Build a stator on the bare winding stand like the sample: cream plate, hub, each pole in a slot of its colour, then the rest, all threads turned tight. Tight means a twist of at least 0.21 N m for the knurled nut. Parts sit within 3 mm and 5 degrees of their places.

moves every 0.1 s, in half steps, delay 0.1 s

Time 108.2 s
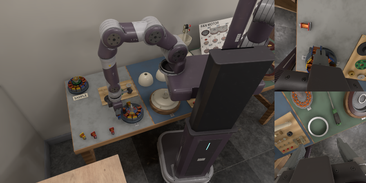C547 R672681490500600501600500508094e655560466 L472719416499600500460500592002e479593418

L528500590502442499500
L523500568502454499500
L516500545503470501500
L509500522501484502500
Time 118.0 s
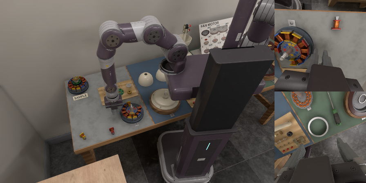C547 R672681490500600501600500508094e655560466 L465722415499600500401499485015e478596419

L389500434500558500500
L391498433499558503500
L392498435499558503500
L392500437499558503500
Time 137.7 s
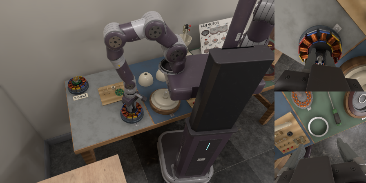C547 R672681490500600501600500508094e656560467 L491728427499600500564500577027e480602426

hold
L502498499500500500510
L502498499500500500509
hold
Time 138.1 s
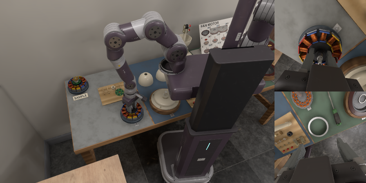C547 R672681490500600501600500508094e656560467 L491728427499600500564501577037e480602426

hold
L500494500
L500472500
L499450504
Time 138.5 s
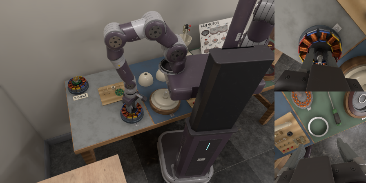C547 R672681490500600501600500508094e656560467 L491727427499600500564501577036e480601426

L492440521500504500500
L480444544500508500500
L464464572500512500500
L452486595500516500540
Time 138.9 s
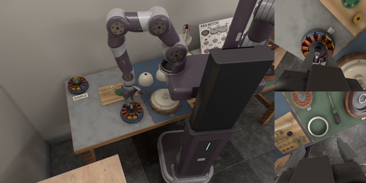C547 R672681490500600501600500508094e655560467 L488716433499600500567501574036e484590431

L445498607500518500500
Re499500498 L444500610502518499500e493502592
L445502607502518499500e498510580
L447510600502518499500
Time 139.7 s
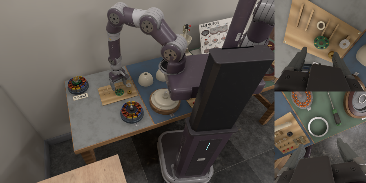C547 R672681490500600501600500508094e655561466 L468724472499600500581501558076e482597464

L501534502
hold
hold
hold
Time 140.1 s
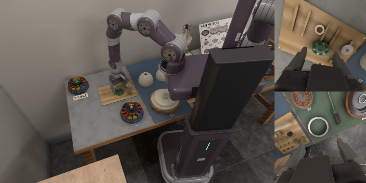C547 R672681490500600501600500508094e655561466 L468730472499600500582501558076e481604466

L502502499507504502500
L502506499512506505500
L501510497519510507500
L503514497527512506500e459512469
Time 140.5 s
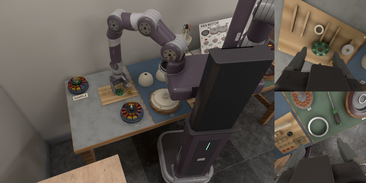C547 R672681490500600500600500508094e655561466 L468731472495600502583503555076e481605466

L511522503530512503500
L506528505518506503500
L499524503e542532481
Re500500500 L501516502e536520489
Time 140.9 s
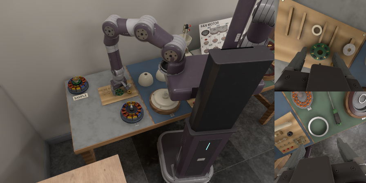C547 R672681490500600501600500508094e655561465 L468736472494598518587497550076e475609461

L504502499499500503479e510506497
Re512490517 Le521508493
L500504500
hold
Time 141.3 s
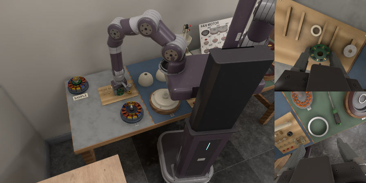C547 R672681490500600500600500508094e656560467 L468737473493598518587497550058e481612459

L499490498499500498494
L501472496497500499500
L500444494491500497500
L506416492481500493500
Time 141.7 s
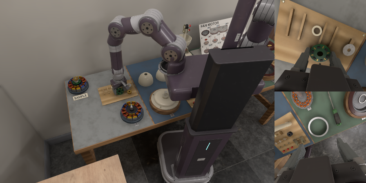C547 R672681490500600500600500508094e655560466 L468734472494598516587497550058e482610458

L515408474479500492500
L531420444479500492500
L543446415486500494500
L550474399
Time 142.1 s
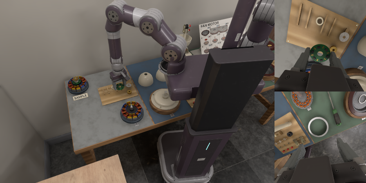C547 R672681491500600500600500508094e655560466 L472717465498600502587500550058e482592460

L556494390497500499500
L558500390497502499500
L551500407
L539500429
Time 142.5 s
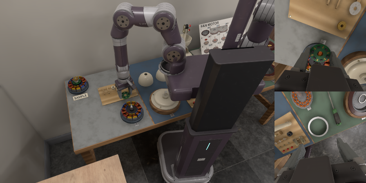C547 R672681490500600501600500508094e655560466 L482715443499600501587500549058e491589443

L524502457
L512500479
hold
hold
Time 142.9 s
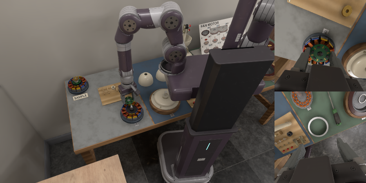C547 R672681490500600501600500508094e655560466 L487715435499600501587501549058e496589435

hold
L510500484500498500500
L518502469
L520508464500498500500
L518518471
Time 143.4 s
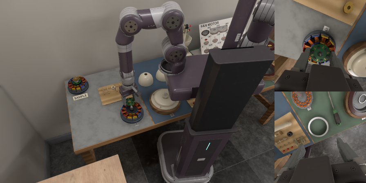C547 R672681490500600500600500508094e655560466 L488716432499600501587500550058e498589432

L510526484498498501500
L503528495
L500524500
L500520500
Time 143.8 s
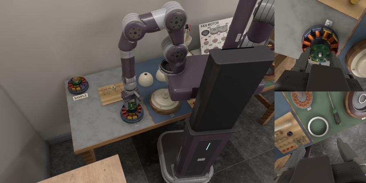C547 R672681490500600501600500508094e655560466 L491721427499600500586501551058e500594429

L502518499
L502518499
L500510500
hold
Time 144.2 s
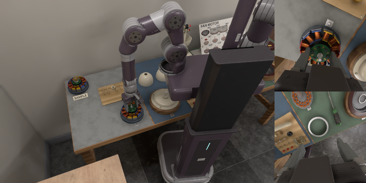C547 R672681490500600501600500508094e655560466 L491725427499600500586501551058e501599429

hold
L501500502
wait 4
L500500500
hold
L498500501
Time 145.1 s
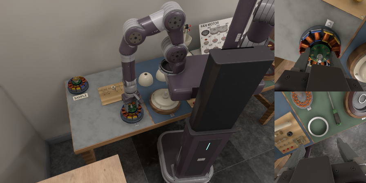C547 R672681490500600501600500508094e655560466 L491726428499600500586501551058e501599429

hold
hold
L500500500500500500514
hold
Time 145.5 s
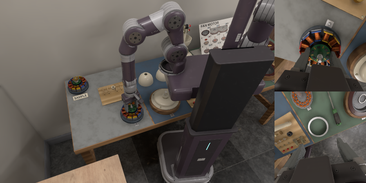C547 R672681490500600501600500508094e655560466 L490726428499600500586501551058e500599429

hold
hold
L500496500
L500478500
L499458504
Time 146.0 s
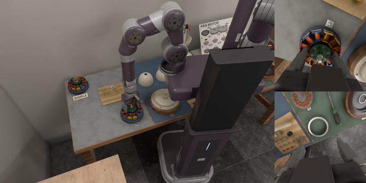C547 R672681490500600501600500508094e655560466 L490726428499600500586501551072e500599429

L488448523
L478452538
L482470531
L492490513
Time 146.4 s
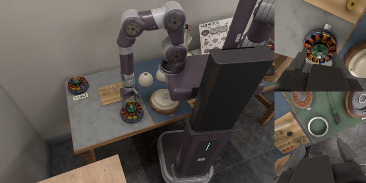C547 R672681490500600501600500508094e655560466 L488716432499600500586501551072e498590432

hold
hold
hold
hold
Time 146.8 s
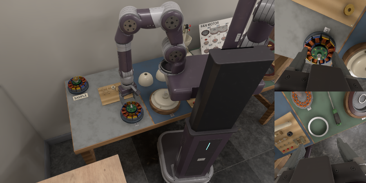C547 R672681490500600501600500508094e655560466 L487715433499600500586501551072e497589434

hold
hold
L491498518500500500470
L465498557
L444498591
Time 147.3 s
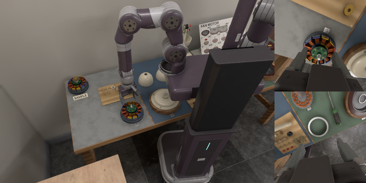C547 R672681490500600501600500508094e655560466 L486715434499600500586501551063e496589435

L439500599
L440500596
L438500597
L437500601
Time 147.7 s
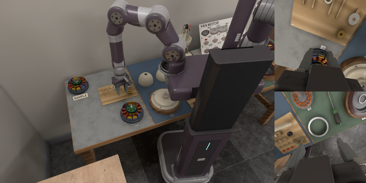C547 R672681490500600501600500508094e655560466 L474715454500600499586501551042e484588451

Re500500500 L435506608503502501500e503524564
L433512609e508534558
L445532586
L458554580
